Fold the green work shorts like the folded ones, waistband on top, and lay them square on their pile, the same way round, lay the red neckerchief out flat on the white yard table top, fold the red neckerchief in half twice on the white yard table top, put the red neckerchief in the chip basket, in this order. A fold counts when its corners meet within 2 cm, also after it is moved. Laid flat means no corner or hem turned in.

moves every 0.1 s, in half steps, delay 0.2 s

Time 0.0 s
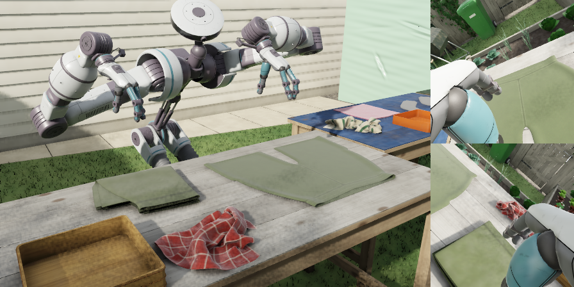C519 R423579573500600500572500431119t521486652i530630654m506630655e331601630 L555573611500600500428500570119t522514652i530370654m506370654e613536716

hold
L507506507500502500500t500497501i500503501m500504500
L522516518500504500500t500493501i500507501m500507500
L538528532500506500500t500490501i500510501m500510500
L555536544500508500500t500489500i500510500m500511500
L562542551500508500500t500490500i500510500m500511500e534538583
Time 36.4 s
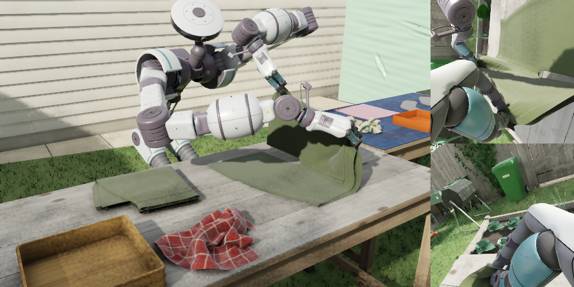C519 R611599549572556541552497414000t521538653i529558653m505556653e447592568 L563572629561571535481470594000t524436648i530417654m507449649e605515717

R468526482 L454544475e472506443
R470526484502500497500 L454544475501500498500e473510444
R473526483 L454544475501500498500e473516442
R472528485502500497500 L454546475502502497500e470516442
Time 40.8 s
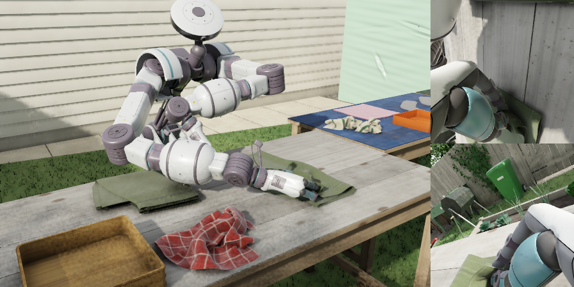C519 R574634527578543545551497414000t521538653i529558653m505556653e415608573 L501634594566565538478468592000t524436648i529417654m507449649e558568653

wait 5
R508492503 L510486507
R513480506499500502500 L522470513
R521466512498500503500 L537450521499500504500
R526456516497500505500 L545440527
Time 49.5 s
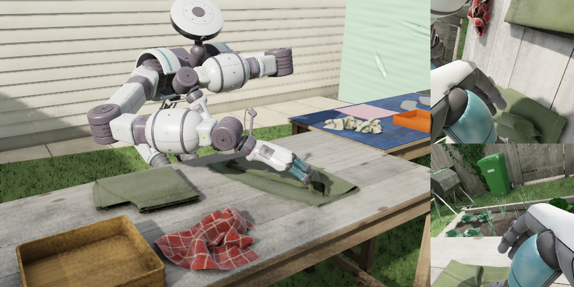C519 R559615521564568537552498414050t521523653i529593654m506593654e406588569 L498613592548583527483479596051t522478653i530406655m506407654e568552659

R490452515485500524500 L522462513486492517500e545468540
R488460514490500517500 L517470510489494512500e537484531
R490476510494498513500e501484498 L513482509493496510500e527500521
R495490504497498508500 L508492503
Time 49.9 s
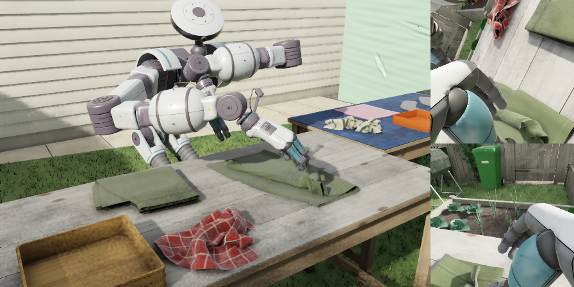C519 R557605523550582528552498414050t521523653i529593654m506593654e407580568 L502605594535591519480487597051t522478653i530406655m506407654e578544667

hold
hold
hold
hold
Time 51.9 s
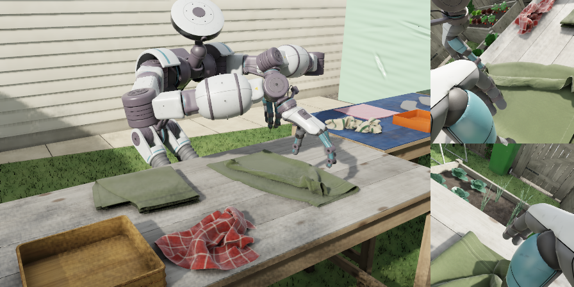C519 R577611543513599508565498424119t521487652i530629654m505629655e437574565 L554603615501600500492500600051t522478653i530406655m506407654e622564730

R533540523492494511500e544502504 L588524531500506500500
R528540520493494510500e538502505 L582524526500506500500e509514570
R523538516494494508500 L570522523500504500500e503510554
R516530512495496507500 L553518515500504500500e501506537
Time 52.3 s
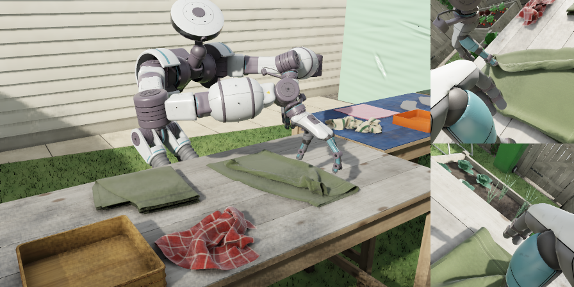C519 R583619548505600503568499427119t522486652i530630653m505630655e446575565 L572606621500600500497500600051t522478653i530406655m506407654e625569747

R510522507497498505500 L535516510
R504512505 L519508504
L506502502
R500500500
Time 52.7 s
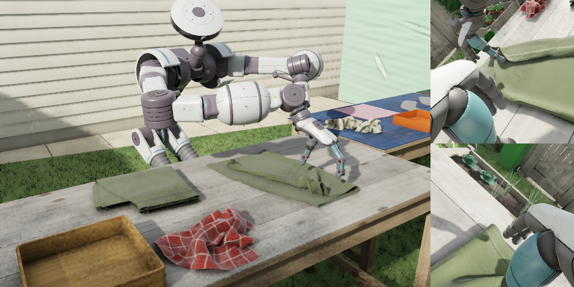C519 R586625550500600500570500429119t522486652i530630653m505630655e451576566 L582610624500600500499500600051t522478653i530406655m506407654e626570756

hold
hold
R500510500
R498520499500498500500
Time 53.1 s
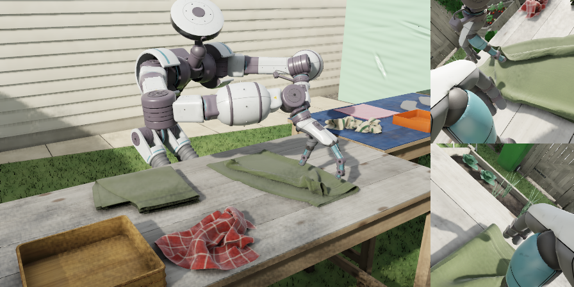C519 R586625550500600500570500429119t522486652i530630653m505630655e452576566 L582610624500600500499500600051t522478653i530406655m506407654e626571757

R498532499
R498538499
R496542499502500501500
R492538497
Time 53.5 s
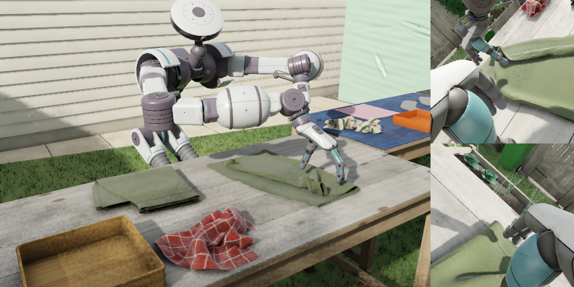C519 R586629550500600500571500429119t522486652i530630653m505630655e451578566 L582610624500600500499500600051t522478653i530406655m506407654e626571757

R483522486
R473508479e473500496
R465500473e465492495
R464500475
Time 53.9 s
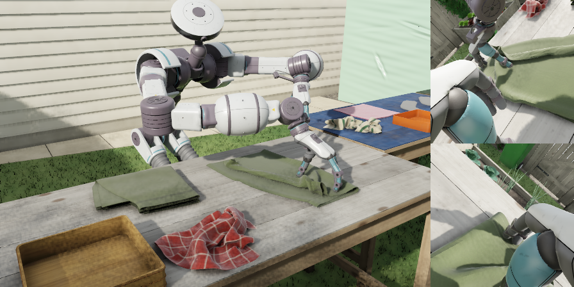C519 R584635548500600500571501429119t522486652i530630653m505630655e450581567 L582610624500600500499500600051t522478653i530406655m506407654e626571757

R464500472
R465502473
R465502470
R466502471
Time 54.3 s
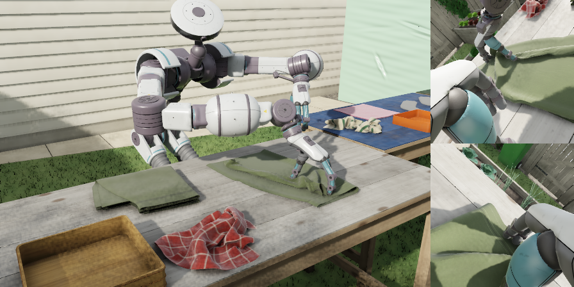C519 R577635543500600500571500429119t522486652i530630653m505630655e443581566 L582610624500600500499500600051t522478653i530406655m506407654e626571757

R464500472
R465500473e470494498
R465500473e470492498
R467500474e471496499
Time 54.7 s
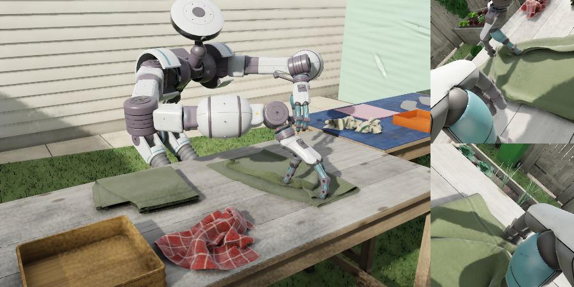C519 R570636538500600500571500430119t522486652i530630653m505630655e437581565 L582610624500600500499500600051t522478653i530406655m506407654e626571757

R465502473e468498500
R465500473e468494500
R465500473
R465500473
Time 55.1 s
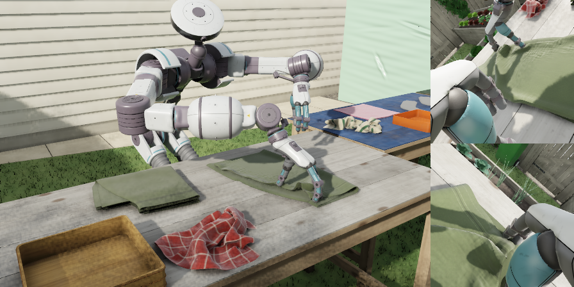C519 R563636532500600500571500429119t522486652i530630653m505630655e430580565 L582610624500600500499500600051t522478653i530406655m506407654e626571757

R465502473
R466500471
R466500471
R467498474
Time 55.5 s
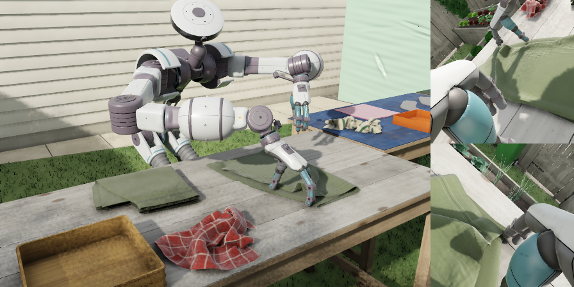C519 R556636527500600500571500430119t522486652i530630653m505630655e424579565 L582610624500600500499500600051t522478653i530406655m506407654e626571757

R468488480
R473476486
R479466492
R479464495e483478500
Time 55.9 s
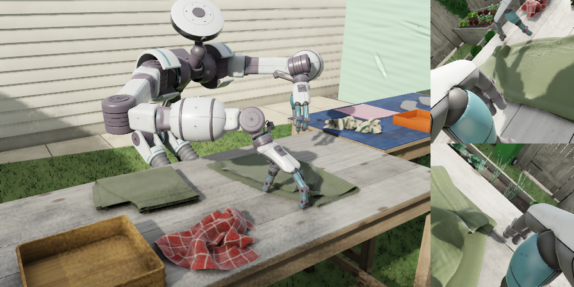C519 R550634522500600500571500430119t522486652i530630653m505630655e419579566 L582610624500600500499500600051t522478653i530406655m506407654e626571757

R482464494
R483470496
R488478496
R490486497
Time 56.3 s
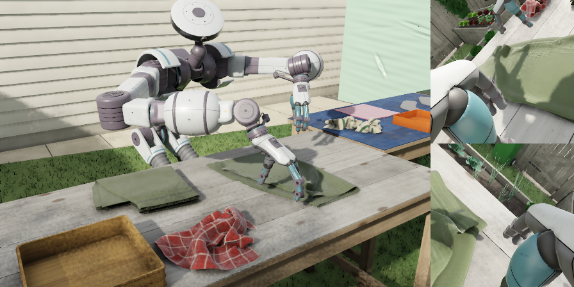C519 R546627521500600500571500430119t522486652i530630653m505630655e415576566 L582610624500600500499500600051t522478653i530406655m506407654e626571757

R495492497
R498496499
hold
hold
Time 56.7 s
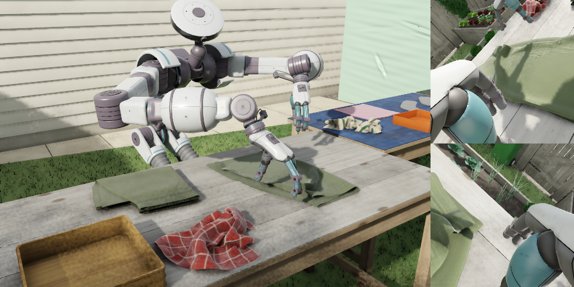C519 R544625520500600500571500430119t522486652i530630653m505630655e413575566 L582610624500600500499500600051t522478653i530406655m506407654e626571757

hold
R504498501t500505501i500494501m500497500 L486500495t500495500i500503500m500503500
R509496501t500509501i500491501m500493500 L471500489t500491500i500507500m500507500
R514492500t500512502i500489501m500490500 L452502481t500489500i500510500m500510500
R517492500t500512501i500490500m500489500 L443502477501498498500t500489500i500511500m500511500
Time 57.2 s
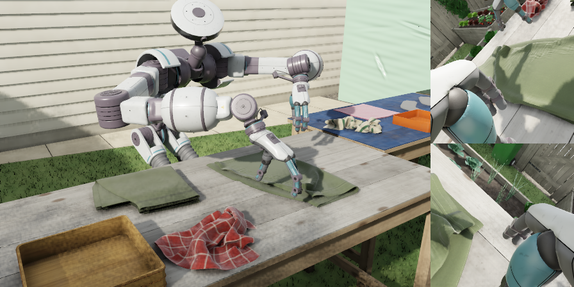C519 R544624520500600500571500430119t522488652i530626654m505628655e413575566 L580610623500600500499500600047t522475653i529408655m506408654e626571756

R519490501i500490500m500489500 L437502475t500490500i500511500m500511500e495492445
R519490504i500489500m500489500 L435500474500496500500t500499500i500502500m500501500e493490444
R519490504t499502498i500489500m500489500 L437502475t501489497i500508498m500504499e492494445
R521492505t499505499i500489500m500489500 L435504474t499500500i500502500m500502500e490500441
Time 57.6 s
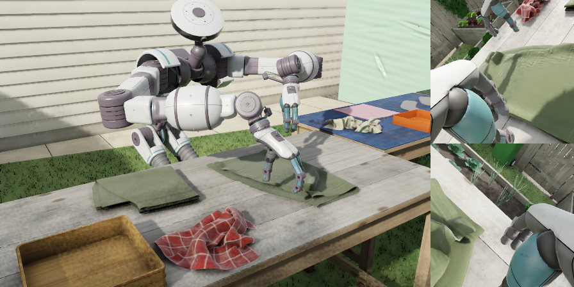C519 R548623520500600501571501429091t522502654i529612655m505614655e416574565 L569610619500600500498500600021t522463653i529421655m506421655e625571747

R520494502t500509500i500489500m500489500 L437504475500498500500t499498500i500504500m500505500e488500440
R522494503t500510500i500489500m500489500 L435504474500496500500t499501500i500499500m500501500e487498439
R522494503t500511500i500489500m500489500 L437504475500496500500t501487496i500509497m500504498
R524494505t500511500i500489500m500489500 L435504474500496500500t500499500i500500501m500501500
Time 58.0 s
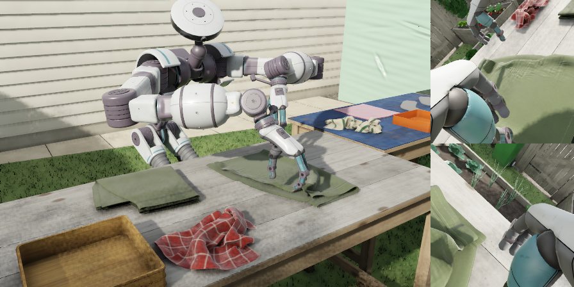C519 R552621521500600501571501429071t521508653i529598655m506601655e420574565 L556611614500600500496500600016t521460653i529424654m506424654e623570736

R524496505t500511500i500489500m500489500 L437506475t501496500i500503500m500502500
R525496503t500510500i500489500m500489500 L435506474500498500500t501491497i500506498m500504499
R527498504t500510500i500489500m500489500 L438506473500496500500t500505501i500499500m500499500e478496438
R527500507t500511500i500494500m500494500 L436506472t499507502i500496501m500498501e475494435
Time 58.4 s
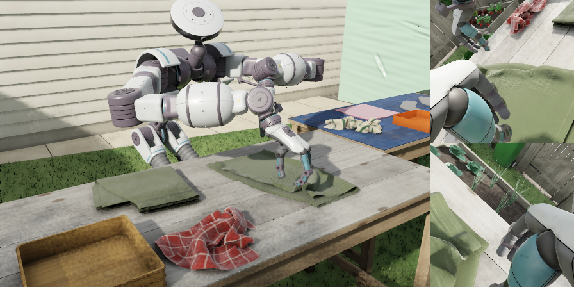C519 R557620522500600501571501430044t521521653i529585655m506587655e425573565 L543611609500600500493500600008t522455652i529427654m506426654e620570723

R529502508t500511500i500496500m500494500 L438508473500496500500t499509503e474498437
R530502506t500511500m500496500 L438512473500496500500e471504438
R531504508t500503499i500496499m500497499 L440516474500496500500e468506438
R533504509t501511497i500491497m500494498 L440518474498496499500e467508440
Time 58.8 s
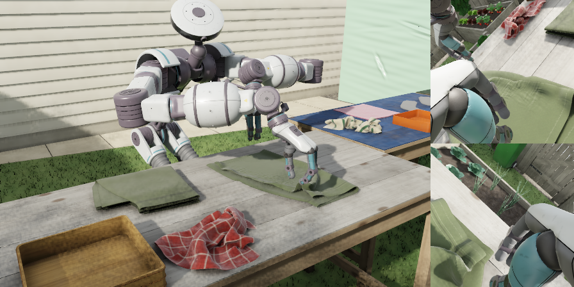C519 R562620523500600501571501430022t521534654i529576655m506578655e430574564 L531613603500600501491499600013t521459653i529426654m506425654e615569710

R534508512t500502500i501500500m500499500 L440522474500496500500e467510442
R533508509498500499500t500503500i500499500m500499500 L441524473500496500500e464512443
R535512510t501509497i500496498m500498499 L442528474500496500500e463514445
R533514509t500500501i500502501m500502501 L446532476497496500500e463518449
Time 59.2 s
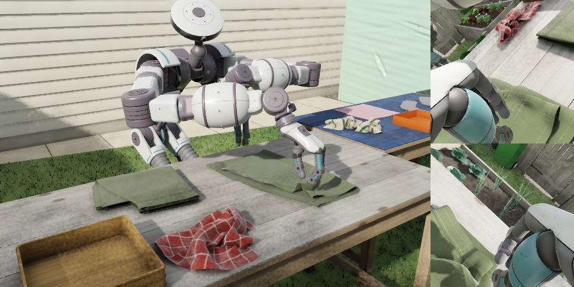C519 R569621525500600501571501430011t522542652i530572654m506573654e436574564 L519617598500600501488499599013t521459653i529425654m506425655e608571698

R529520511i500504501m500502501 L455540480497494500500e469522461
R521528508 L466548486500494500500
R512538504 L480552493500496500500
R504544501 L491550499
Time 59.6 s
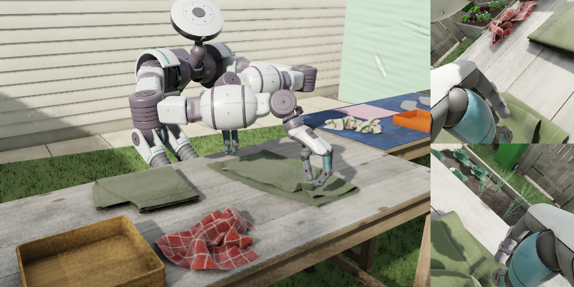C519 R575624527500600500571500430012t522542653i530574654m506575655e442575565 L509624594500600500484500599013t521459653i529425654m506425655e601574688

R500538500 L500538500
R499528502 L502526501
R499514502
L500504500
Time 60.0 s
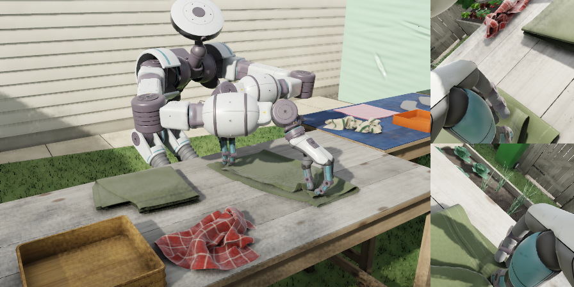C519 R576632527500600500571500430014t522541654i530575654m506575655e443579565 L507633593500600500483500599013t521459653i529425654m506425655e599580686

L500500500
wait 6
R501502498
L500502500
R500504500
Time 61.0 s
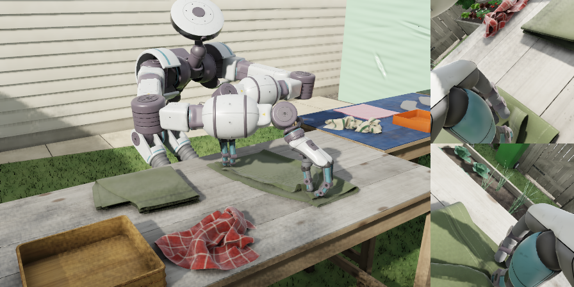C519 R576633527500600500571500430013t522541654i530575654m506575655e443580565 L507634593500600500483500599013t521459653i529425654m506425655e599582686

L500504500
R500504500
L500504500
R500504500
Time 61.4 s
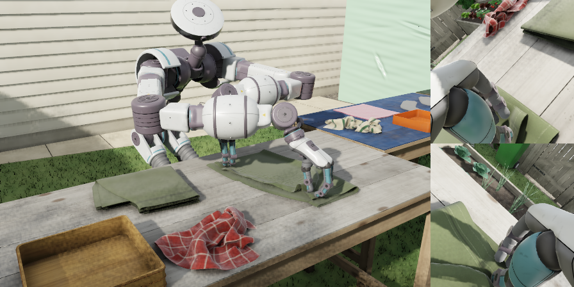C519 R576634527500600500571500430013t522541654i530575654m506575655e443580566 L507634593500600500483500599013t521459653i529425654m506425655e599582686

L500504500
R500504500
R500504500 L500504500
hold
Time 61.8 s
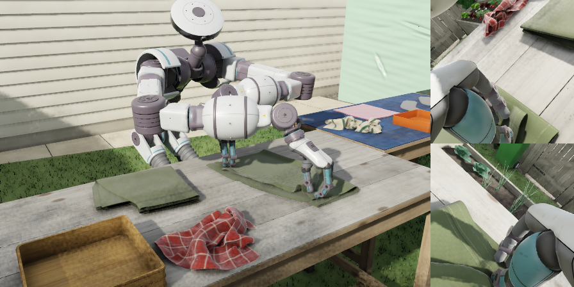C519 R576634527500600500571500430013t522541654i530575654m506575655e443580566 L507635593500600500483500599013t521459653i529425654m506425655e599582686

hold
hold
R498502499507500505500 L500502500
R500504497513500509500 L500504500
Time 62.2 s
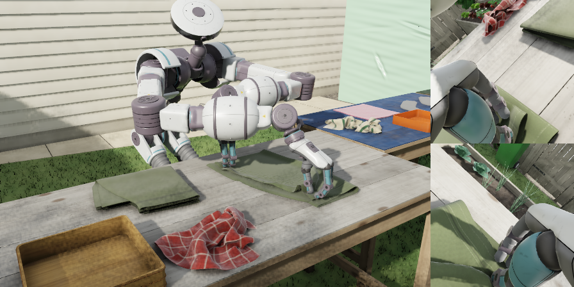C519 R576635527500600500571500430013t522541654i530575654m506575655e443580566 L507635593500600500483500599013t521459653i529425654m506425655e599583686

R501504496517500510500 L500506500500498500500
R501504496517500510500 L500506500
R500502497517500510500 L500506500
R500502497515500510500 L500506500
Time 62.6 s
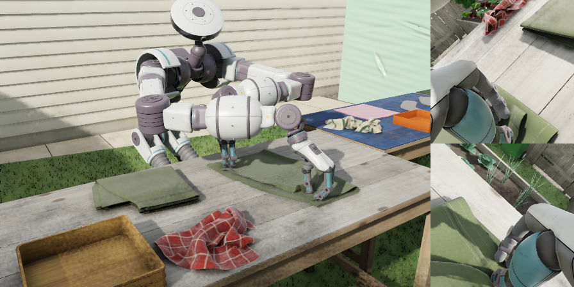C519 R576636527495599509571510430014t522541654i530575654m506575655e446580566 L507636593500600500482500598013t521459653i529425654m506425655e599583686

R501502498510500507500
hold
hold
hold
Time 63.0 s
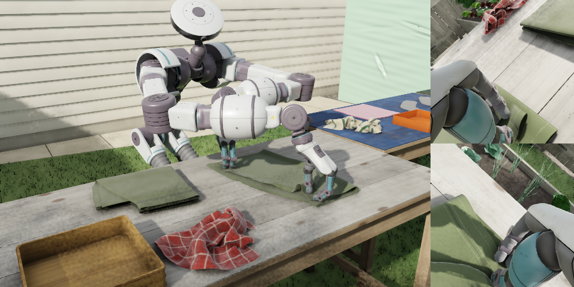C519 R576636527489598518570520431013t522541654i530575654m506575654e452580567 L507637593500600500482500598013t521459653i529425654m506425655e599584686

L500502500i501499501
hold
Rm501501500
R499502502 Lt500501501
Ri501501501
R500504500m500501500
L500504500
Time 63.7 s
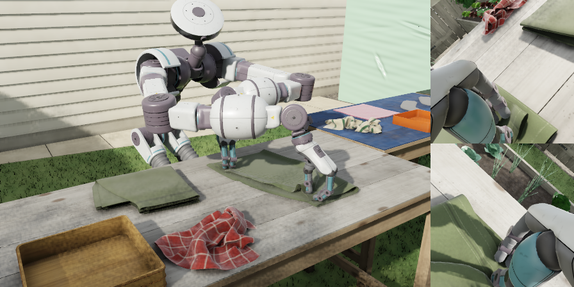C519 R575636527489598518570520431014t522541654i530575654m506575654e452580567 L507637593500600500482500598014t521459653i530425655m506425655e599584686

Li499499500
Ri500501500 L500502500t500501500
Rm499501501
R500502500
Ri500501500
Lt500501500
hold
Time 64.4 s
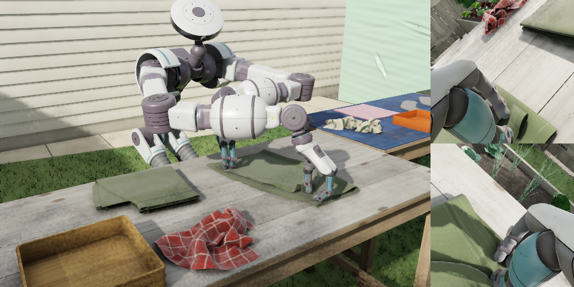C519 R575636527489598517570520431014t522541654i530575655m506576654e452580567 L507637593500600500482500598014t521459654i529425655m506425655e599584686

hold
R500504497i499501500m500500501 L497502500i501500500
R500504493 L493502503t500501500
R501502491 L491502506i501500499
R501504488m500501500 L490502507
R501504488 L490502507
R502504487m500502500 L488502506
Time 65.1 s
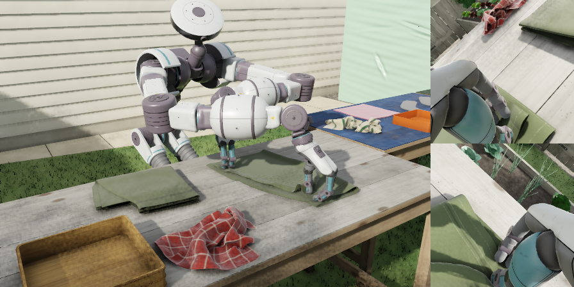C519 R576636526489598518570520432013t522541654i529575654m506574655e452580567 L506637594500600500482500598014t521459653i530425655m506425655e598584686

R502504487i501501500 L489502505
R501504488 L489502505i499500501
R501504488m500502501 L489502505
R501504488i500502501m500503501 L488502506
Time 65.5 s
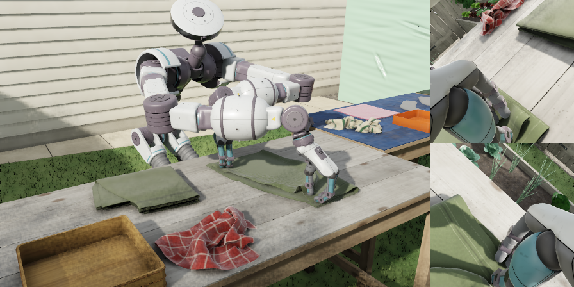C519 R576636524489598518570520432013t522541654i529575654m506574654e453580567 L504637595500600500482500598014t521459653i530425654m506424655e598584685

R502504487 L490502507i500501500
R502504487 L490502507
R502504487i500503501 L491502506
R501504488 L489502505
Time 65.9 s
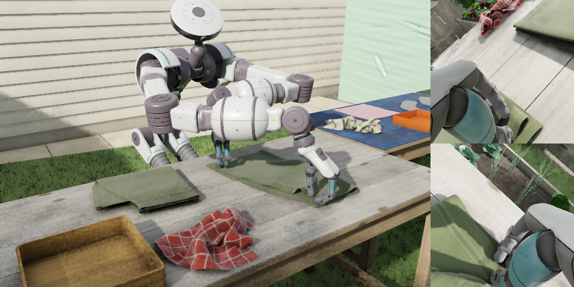C519 R576636522489598518570520432013t522541654i530574654m506575654e454580567 L502637597500600500482500598015t521460653i529424655m506424655e597585684

R500504490i500504501 L492502504
Rm500501501 Lt501500500m500501499
Lt500499500
Ri500505501
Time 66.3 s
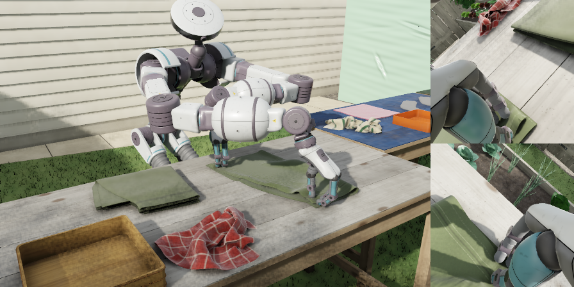C519 R576636520489598518570520432014t522541654i530574654m506576654e455580567 L500637598500600500482500598015t521460653i530425655m506424655e596585684

hold
R501502496 L500500500
R501490496 L500488500i501501499m500499501
R500476497 L500474500
R500464497i500503501m501500500 L500464497
R500462500i500499500m500499499 L500464500i500499500
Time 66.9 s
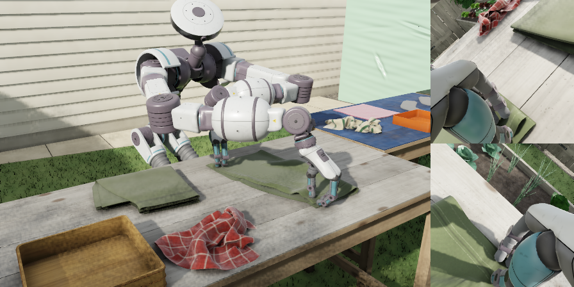C519 R576636520489598518570520432015t522541654i530576654m506576655e456580567 L500636598500600500482500598013t521459653i530425655m506425654e596585684

R500476500i500497499 L500476500i499499501
hold
R500500500
Ri500499500
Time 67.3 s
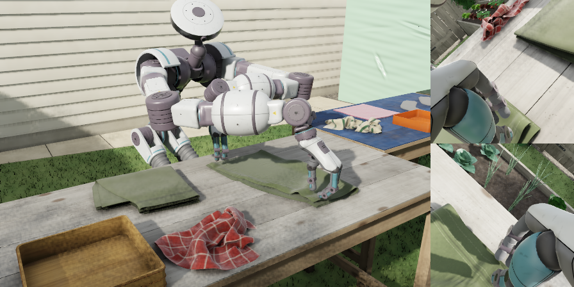C519 R576629520489598518570520431015t522541654i530577655m506576654e456577567 L500630598500600500482500598014t521459653i530425654m506424655e596582683

hold
R500500500
R498500499t500498499i500501500m500501500 L502498501t500502500i500499500m500499500
R490492497t500495499i500505500m500505500 L514490508t500505500i500495500m500496500e512486511
